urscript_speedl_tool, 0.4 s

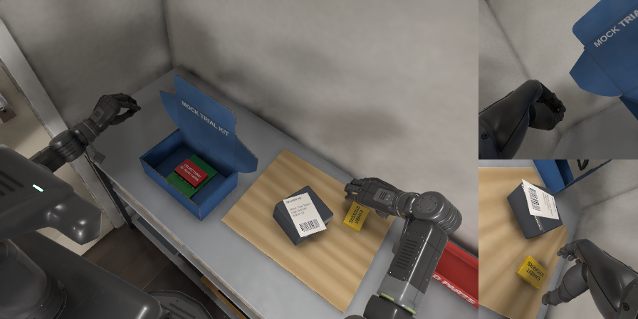R 376 758 397, 21 92 33, -82 -1 57, 86, tips 15 -5 124, 21 95 127, 4 98 125, -13 99 122, -27 93 108. L -294 722 698, 56 50 66, -33 87 -38, 0, tips 13 -43 123, 21 -51 125, 4 -51 126, -12 -51 122, -28 -53 109. Base. Camera 856, 3 81 58, 100 -4 0

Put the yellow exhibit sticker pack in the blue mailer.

speedl(in_tool([0.051, -0.001, 0.134, 0.00, -0.02, -0.02]), a=5) # right
rq_move(63) # right
set_thumb([0.000, 0.020, 0.000]) # right
set_index([0.000, -0.009, 0.001]) # right
set_middle([0.001, -0.008, 0.000]) # right
set_ring([0.000, -0.015, 0.000]) # right
set_little([0.000, -0.004, 0.002]) # right
speedl(in_tool([0.000, 0.000, 0.000, 0.00, 0.00, 0.00]), a=5) # left
rq_move(255) # left
set_thumb([0.000, 0.000, 0.000]) # left
set_index([0.000, 0.000, 0.000]) # left
set_middle([0.000, 0.000, 0.000]) # left
set_ring([0.000, 0.000, 0.000]) # left
set_little([0.000, 0.000, 0.000]) # left
set_base([0.000, 0.000, 0.000])
